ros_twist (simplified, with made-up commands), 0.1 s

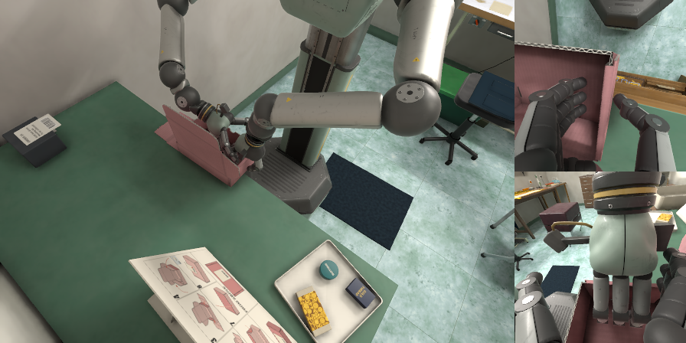R 426 37 891, -18 93 -33, 98 18 -2, 126, tips 0 -92 135, 23 90 136, 0 90 136, -23 90 136. L 453 37 818, 1 -24 -97, -5 97 -24, 39, tips 0 29 145, 23 -28 147, 0 -28 147, -23 -28 147. Base. Camera 867 364 1577, -46 -30 -84, -63 78 7

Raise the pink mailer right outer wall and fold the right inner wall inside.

right_twist: {linear: {x: 0.006, y: -0.196, z: 0.002}, angular: {x: 0.02, y: -0.03, z: -0.04}}
right_gripper: {position: 0.126}
right_thumb: {thumb_x: 0.000, thumb_y: 0.000, thumb_z: 0.000}
right_index: {index_x: 0.000, index_y: 0.000, index_z: 0.000}
right_middle: {middle_x: 0.000, middle_y: 0.000, middle_z: 0.000}
right_ring: {ring_x: 0.000, ring_y: 0.000, ring_z: 0.000}
left_twist: {linear: {x: 0.016, y: -0.023, z: -0.004}, angular: {x: 0.22, y: 0.01, z: 0.00}}
left_gripper: {position: 0.060}
left_thumb: {thumb_x: 0.000, thumb_y: 0.035, thumb_z: 0.000}
left_index: {index_x: 0.000, index_y: -0.032, index_z: 0.000}
left_middle: {middle_x: 0.000, middle_y: -0.032, middle_z: 0.000}
left_ring: {ring_x: 0.000, ring_y: -0.031, ring_z: 0.000}
cmd_vel: {linear: {x: 0.000, y: 0.000}, angular: {z: 0.00}}
